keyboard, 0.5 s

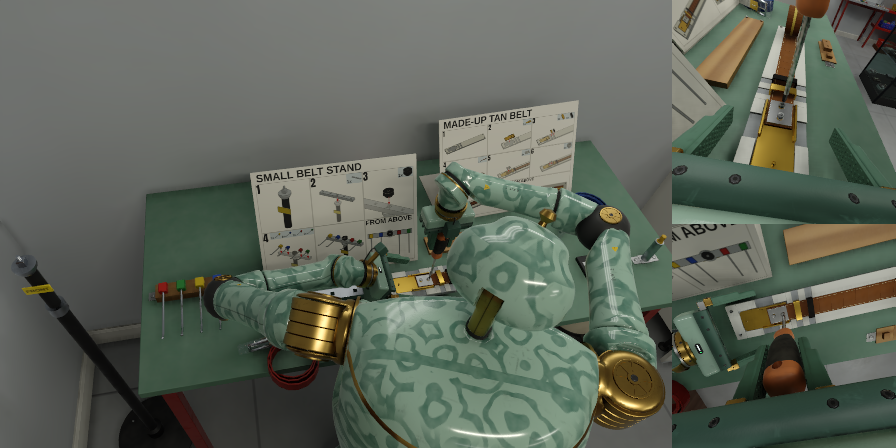R 275 1003 737, 1 100 0, 98 -1 20, 33. L 223 1145 722, 89 42 16, 18 0 -98, 110. Base. Camera 1188, 2 79 62, 100 -3 0

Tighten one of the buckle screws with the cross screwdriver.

R> a1 s1 q62 x33
